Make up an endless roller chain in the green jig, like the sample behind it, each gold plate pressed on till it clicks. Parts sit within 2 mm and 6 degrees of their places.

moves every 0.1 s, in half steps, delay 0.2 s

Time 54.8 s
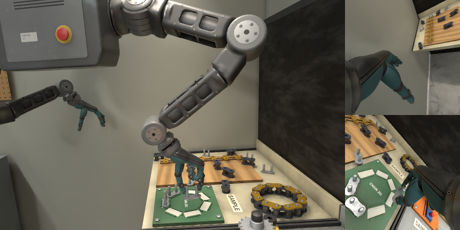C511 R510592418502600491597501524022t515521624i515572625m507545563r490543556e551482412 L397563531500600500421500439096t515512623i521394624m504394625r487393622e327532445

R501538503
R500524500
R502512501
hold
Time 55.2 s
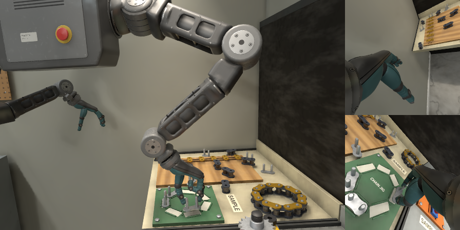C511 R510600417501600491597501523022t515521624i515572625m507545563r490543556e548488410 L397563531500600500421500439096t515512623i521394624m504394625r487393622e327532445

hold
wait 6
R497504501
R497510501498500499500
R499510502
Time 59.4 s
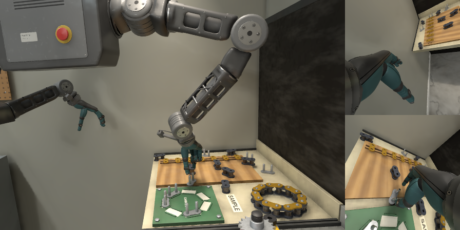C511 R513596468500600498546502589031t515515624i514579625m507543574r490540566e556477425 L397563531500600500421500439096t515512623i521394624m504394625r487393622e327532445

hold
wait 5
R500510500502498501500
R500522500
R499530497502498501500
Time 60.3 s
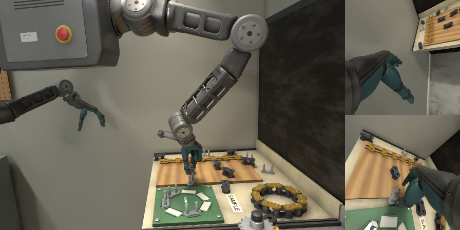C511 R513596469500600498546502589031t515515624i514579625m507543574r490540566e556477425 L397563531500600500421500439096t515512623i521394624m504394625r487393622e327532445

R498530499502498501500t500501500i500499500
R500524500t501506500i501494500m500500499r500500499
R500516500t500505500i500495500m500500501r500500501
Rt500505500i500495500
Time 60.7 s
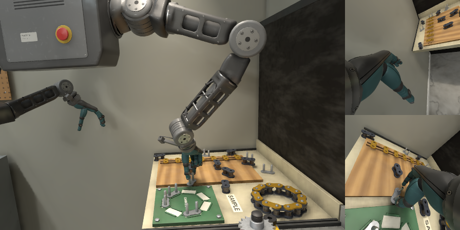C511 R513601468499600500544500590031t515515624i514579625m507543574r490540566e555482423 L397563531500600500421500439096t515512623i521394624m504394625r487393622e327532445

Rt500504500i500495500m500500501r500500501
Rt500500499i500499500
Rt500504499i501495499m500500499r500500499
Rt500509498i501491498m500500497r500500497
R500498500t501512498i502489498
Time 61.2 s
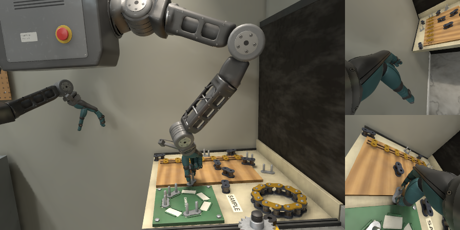C511 R513603468499600500544500590023t515520624i515573626m507543575r490540566e554484423 L397563531500600500421500439096t515512623i521394624m504394625r487393622e327532445

R500488500i501490498m500500497r500500497
R500474500i501489498m500500497r500500497
R501456498m500500497r500500497
R502442492m500500497r500500497
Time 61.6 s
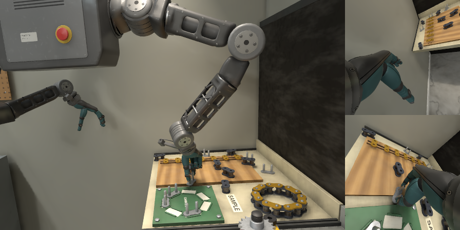C511 R513602468499600500544500590022t515521624i516572625m507543572r490540563e554483423 L397563531500600500421500439096t515512623i521394624m504394625r487393622e327532445

R506448475m500500497r500500497
R508464454499498497500
R512482426497498495500m500500497r500501497
R517494405496498492500
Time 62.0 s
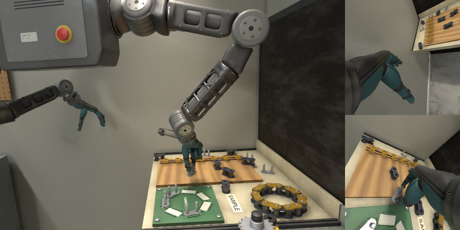C511 R514592466499600500544500590022t515521624i515572625m507543568r490540559e558473426 L397563531500600500421500439096t515512623i521394624m504394625r487393622e327532445

R520500389496498492500
R520500387496498492500m500501498r500501499
R517500398498498493500
R513502416497498495500
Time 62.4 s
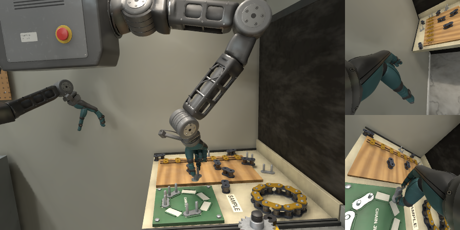C511 R517590447504600498543500590022t515521624i515572625m507543565r490541557e558468426 L397563531500600500421500439096t515512623i521394624m504394625r487393622e327532445

R509514444
R508526469499500497500
R502540486
R499546496
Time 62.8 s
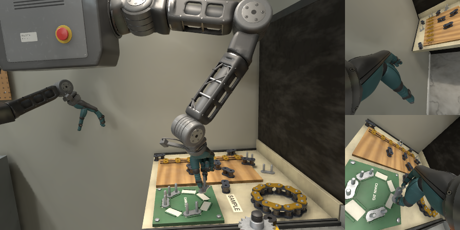C511 R521591429508600496542500591022t515521624i515572625m507544563r490542556e557470423 L397563531500600500421500439096t515512623i521394624m504394625r487393622e327532445

R500538500
R501524503
R502512501
hold
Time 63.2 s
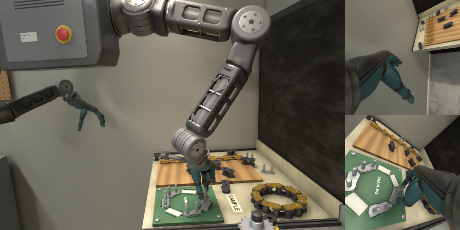C511 R521600427509600496542500591022t515521624i515572625m507544563r490542556e555476418 L397563531500600500421500439096t515512623i521394624m504394625r487393622e327532445

hold
hold
hold
hold
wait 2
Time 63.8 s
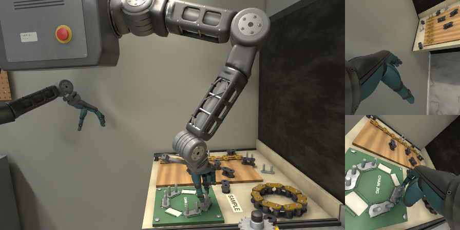C511 R521601427509600496542500591022t515521624i515572625m507544563r490542556e554477418 L397563531500600500421500439096t515512623i521394624m504394625r487393622e327532445

hold
R499502502500498500500
R499506502498498499500
R499508502
R498508499
R498506499501500503500
R500502500503498505500
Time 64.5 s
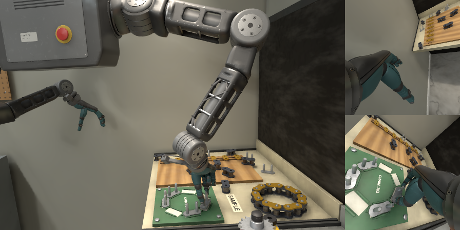C511 R521602427509599495541501591022t515521624i515572625m507544563r490542556e554478417 L397563531500600500421500439096t515512623i521394624m504394625r487393622e327532445

R504502499505500512500
R508504496507500517500t501508499i501492499r500501500
Rt500503500i500497500
Rt500499500i500501500r500499500
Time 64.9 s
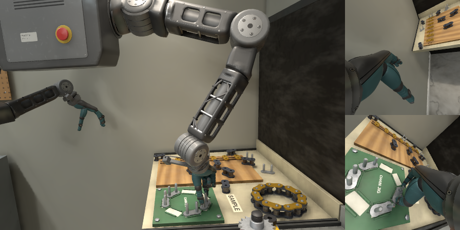C511 R521603427504600497541501591022t515521624i515572625m507544563r490542556e554478417 L397563531500600500421500439096t515512623i521394624m504394625r487393622e327532445

Rt500497500i500503500r500499500
Rt500495500i500505500
hold
Rt500498500m500499504r500499503
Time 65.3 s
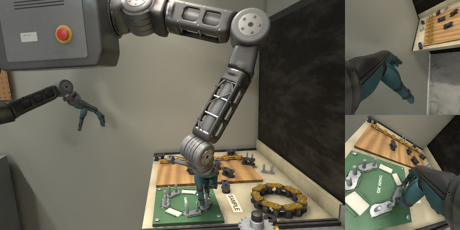C511 R521604427500600499540501591025t515519624i515574625m507544563r490542556e554477418 L397563531500600500421500439096t515512623i521394624m504394625r487393622e327532445

Rt500499500m500500506r500499505
R500498500i500501500m500500506r500498506
R500490500m500500506r500499506
R501478503m500500505r500500505
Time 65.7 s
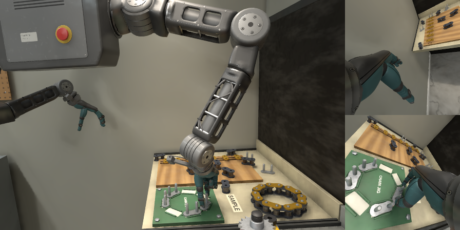C511 R521604427500600499541501591030t515515624i515578625m507544567r490541559e554477418 L397563531500600500421500439096t515512623i521394624m504394625r487393622e327532445

R503464509500498500500
R503456524501494498500
R506468550499486496500
R510486576498480493500m500500501
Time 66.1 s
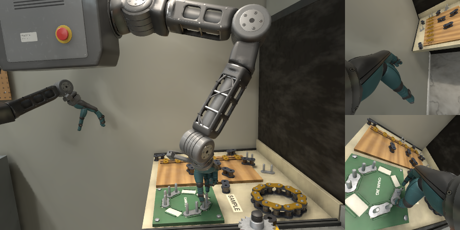C511 R521599427500600499540501592031t515515624i515578625m507544573r490540565e556474420 L397563531500600500421500439096t515512623i521394624m504394625r487393622e327532445

R513496600497474491500
R515500614495470488500
R515502620497470489500
R515500622498468487500
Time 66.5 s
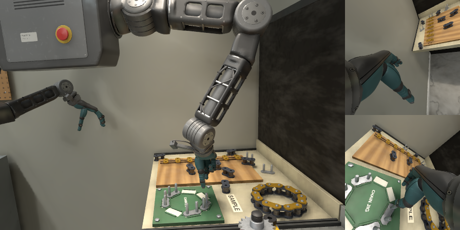C511 R524595442505600498527500596031t515515624i515578625m507544574r490540566e558468426 L397563531500600500421500439096t515512623i521394624m504394625r487393622e327532445

R515500622500468487500
R515500622500468487500
R515500622500468487500
R517500622502468488500
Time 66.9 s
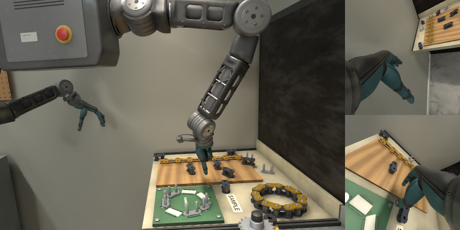C511 R527595469515599499503501600031t515515624i515578625m507544574r490540566e559466430 L397563531500600500421500439096t515512623i521394624m504394625r487393622e327532445

R517500620502468488500
R516502618502468486500
R515502620504468487500e492546520
R517500620504466489500
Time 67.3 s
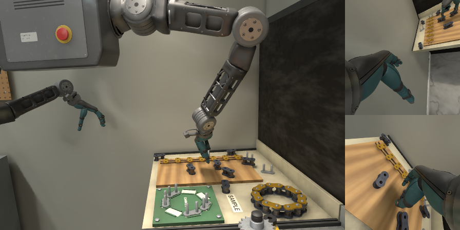C511 R531595495524597504480501598031t515515624i515578625m507544574r490540566e558472431 L397563531500600500421500439096t515512623i521394624m504394625r487393622e327532445

R519500621505466489500
R516502616506468487500
R514502609505470489500
R514502603505472491500
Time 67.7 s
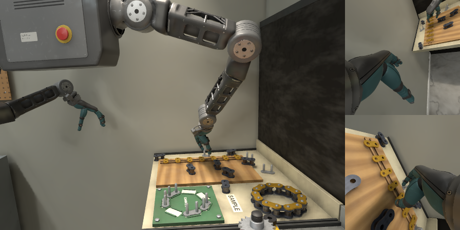C511 R535595522530594514457501590031t515515624i515578625m507544574r490540566e556482437 L397563531500600500421500439096t515512623i521394624m504394625r487393622e327532445

R514508582507478492500
R510514555506486495500
R504518526501492496500
R503512511501498498500
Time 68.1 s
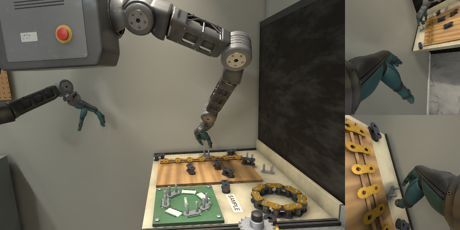C511 R537596544533591524440501580031t515515624i515578625m507544574r490540566e554488451 L397563531500600500421500439096t515512623i521394624m504394625r487393622e327532445

R500508500
hold
hold
hold
